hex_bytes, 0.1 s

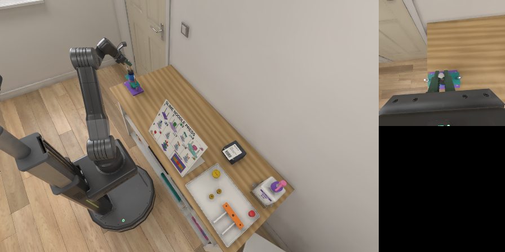R -342 914 1134, 45 82 34, 60 0 -80, 11. Base. Camera 1928, 9 83 55, 99 -11 0

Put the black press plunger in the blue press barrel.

7E87FF824800800800FFF800800800
